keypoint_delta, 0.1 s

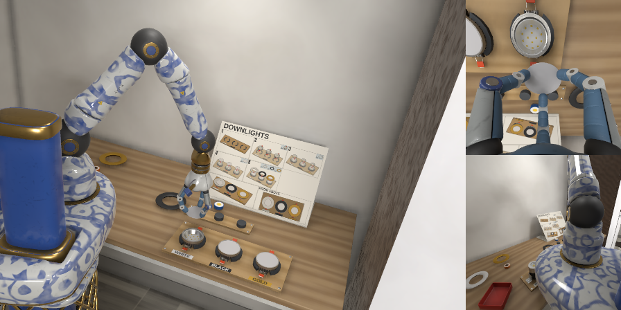R -17 813 1176, 0 100 0, -66 0 75, 50, tips 0 -33 146, 29 17 147, -29 16 147. Base. Camera 899, 6 45 89, 99 -13 0

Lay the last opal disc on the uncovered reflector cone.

R499508453491500510510501488t500508498i489494496m512493496 B500500500
